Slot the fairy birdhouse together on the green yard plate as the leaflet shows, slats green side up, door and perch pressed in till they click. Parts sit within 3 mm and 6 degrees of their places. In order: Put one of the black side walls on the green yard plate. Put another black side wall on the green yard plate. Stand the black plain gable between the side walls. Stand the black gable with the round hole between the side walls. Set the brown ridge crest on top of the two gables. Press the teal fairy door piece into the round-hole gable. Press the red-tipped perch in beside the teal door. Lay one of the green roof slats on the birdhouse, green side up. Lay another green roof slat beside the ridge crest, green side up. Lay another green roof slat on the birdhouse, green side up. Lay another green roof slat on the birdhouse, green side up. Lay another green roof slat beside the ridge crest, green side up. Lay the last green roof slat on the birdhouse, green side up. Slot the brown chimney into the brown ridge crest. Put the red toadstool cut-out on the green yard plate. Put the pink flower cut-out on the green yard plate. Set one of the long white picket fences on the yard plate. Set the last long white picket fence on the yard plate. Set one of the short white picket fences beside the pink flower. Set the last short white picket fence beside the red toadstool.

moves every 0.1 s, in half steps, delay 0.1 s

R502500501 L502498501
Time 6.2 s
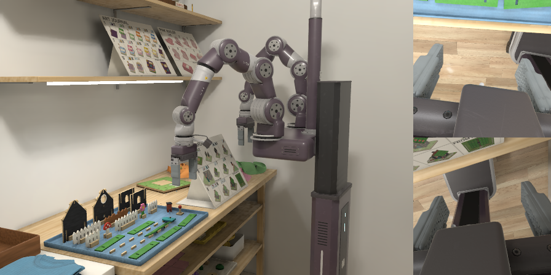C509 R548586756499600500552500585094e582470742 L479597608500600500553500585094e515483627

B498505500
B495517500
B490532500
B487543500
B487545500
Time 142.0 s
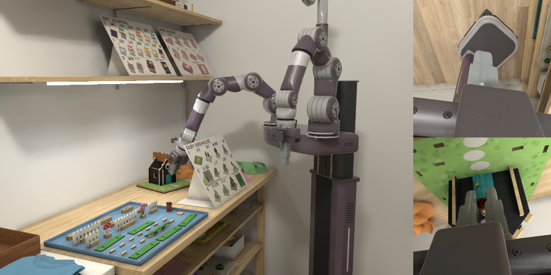C509 R456625765463586534432500427013e514516748 L569584618500600500425500566000e599471648

R498498504
R498498504
R498498506
hold
hold
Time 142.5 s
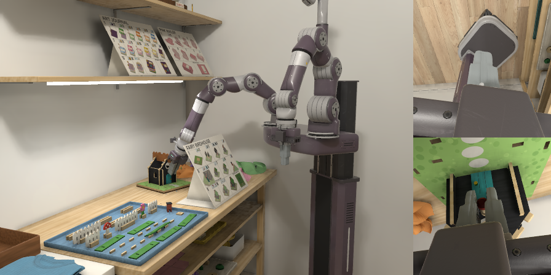C509 R455625766463586534432499427013e514516749 L569584618500600500425500566000e599471648

hold
R502498500498500500517
hold
R502498500
hold
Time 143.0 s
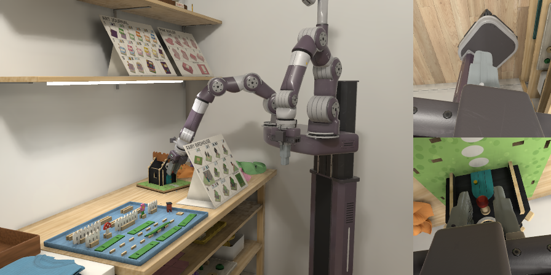C509 R455625766463587533432499427030e513516749 L569584618500600500425500566000e599471648

R506490495
R517476487
R522466482500502502500
R520464482496508504500
R513464485490516505500
R507464487483524509500
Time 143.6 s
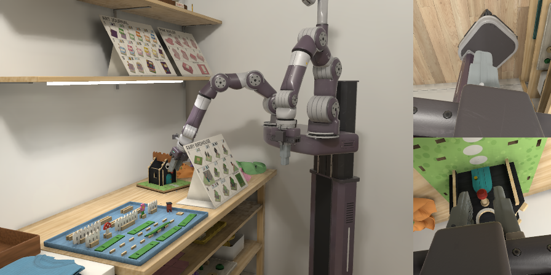C509 R458619762462587532429496429030e517508747 L569585618500600500425500566000e599471648

R503466486481528511500
R501468488479530512500
R501468488479532512500
R503468490479532510500
R503470488477532510524
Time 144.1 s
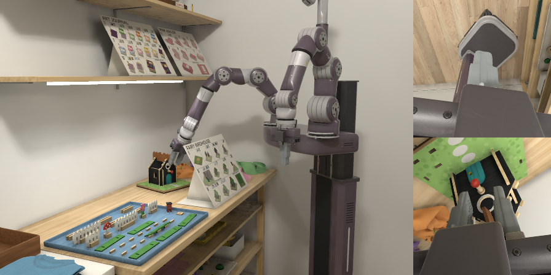C509 R459611759461588527416479449030e520503748 L569585618500600500425500566000e599471648

R501472490477532510500
R501472490477532510500
R501472490477532508500
R501474490479532508500
R501476492479532508500
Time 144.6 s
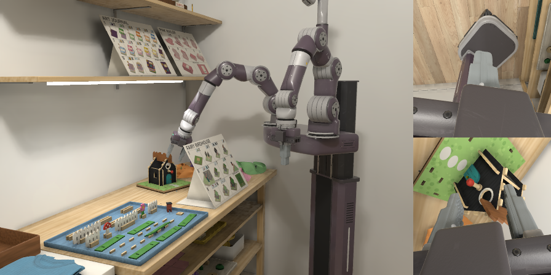C509 R458603756460590520408463485054e524496749 L569584618500600500425500566000e599471648

R501474490477530508500
R501474490477532506500
R503476492477532506500
R503476492477532506500
R501476492477532506500
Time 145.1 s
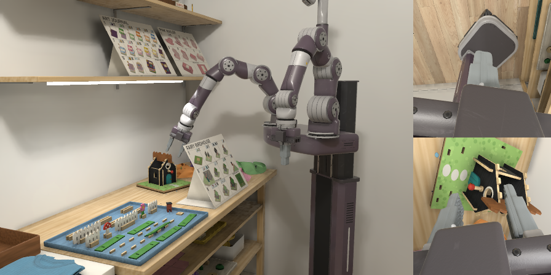C509 R458597754459590514411457516054e526491749 L569585618500600500425500566000e599471648

R501478492478532504500
R500478494478532504500
R502478494478532504500
R502478494476532504500
R502476494476532504500
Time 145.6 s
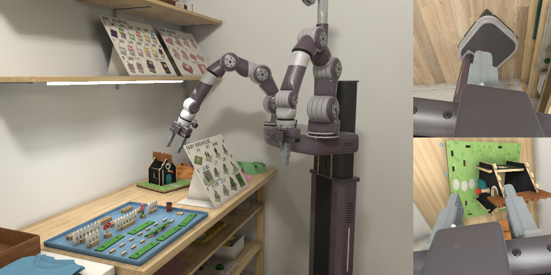C509 R458591752458591507424461552054e528486751 L569585618500600500425500566000e599471648

R502476494478532504500
R502476494478532502500
R502478496476532500500
R502478498476532502500
R502478498476532502500
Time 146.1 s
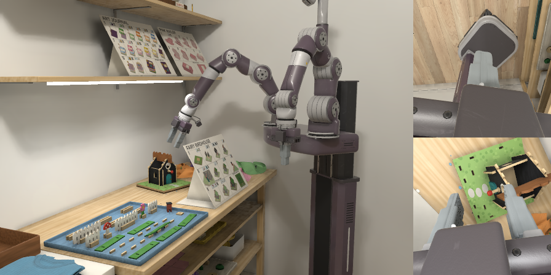C509 R458586751457590501443472577054e530482752 L569585618500600500425500566000e599471648

R504476498476532500500
R504476500476532500500
R504478504478530500500
R504480506476532498500
R503482508476532498500
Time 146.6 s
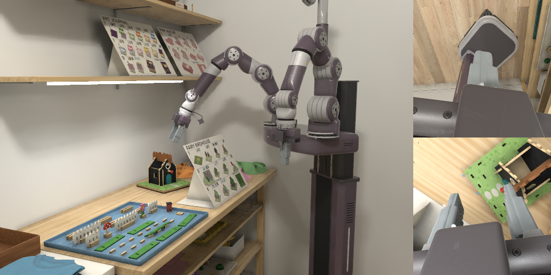C509 R458580751456590494468490594054e533479754 L569585618500600500425500566000e599471648

R503484512476532498500
R505484514476530498500
R507488517476530498500
R507492517476532496500
R507496519476532496500
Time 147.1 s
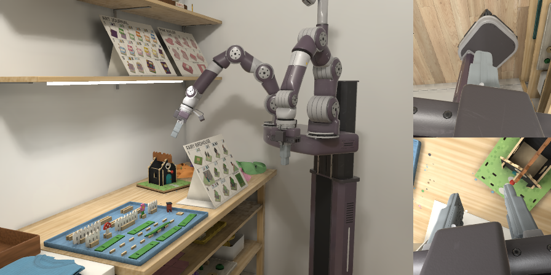C509 R459577754455589488496512599054e536478758 L569584618500600500425500566000e599471648

R507502517476530496500
R507504517476530494500
R505504518476532494500
R505508518476532494500
R505510516476530494500
